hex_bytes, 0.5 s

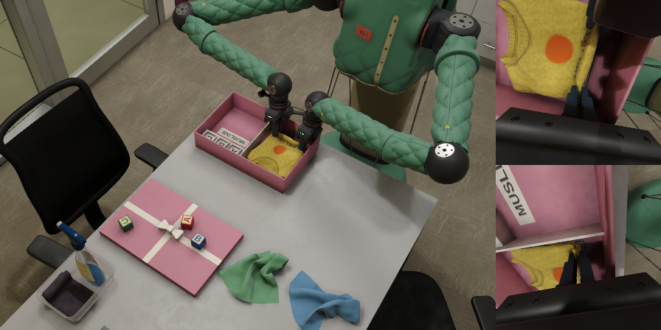R 120 1527 1341, -1 98 -19, 56 16 81, 8. L 212 1527 1277, -17 98 -7, 55 15 82, 6. Base. Camera 2324, 1 79 61, 100 -1 0

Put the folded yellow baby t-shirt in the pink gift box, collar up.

800800800800800800C927FD803801800800800C79800800800
